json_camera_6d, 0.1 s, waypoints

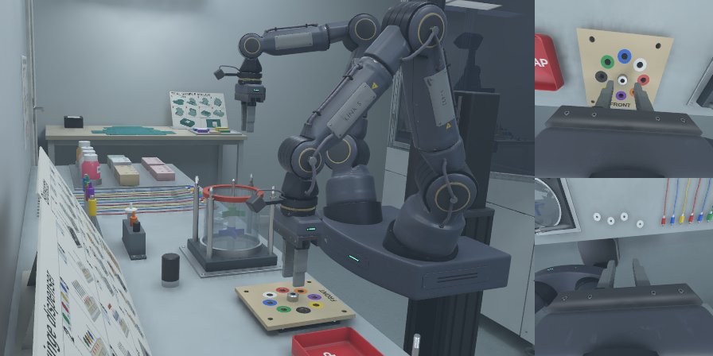R -56 -144 1492, -5 98 19, -38 -20 90, 30. L 48 180 979, -5 98 20, -38 -21 90, 36. Base. Camera 432, 5 -98 -19
{"right": {"position": [-0.056, -0.144, 1.492], "rotation": [-0.924, 0.030, -0.382, -0.380, -0.196, 0.904], "gripper": 0.030}, "left": {"position": [0.048, 0.180, 0.979], "rotation": [-0.924, 0.027, -0.382, -0.379, -0.205, 0.902], "gripper": 0.036}, "base": [0.000, 0.000, 0.000]}

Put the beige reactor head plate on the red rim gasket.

{"right": {"position": [-0.056, -0.144, 1.493], "rotation": [-0.924, 0.030, -0.382, -0.380, -0.197, 0.904], "gripper": 0.030}, "left": {"position": [0.048, 0.189, 0.979], "rotation": [-0.923, 0.023, -0.385, -0.382, -0.198, 0.903], "gripper": 0.036}, "base": [-0.001, 0.000, 0.000]}
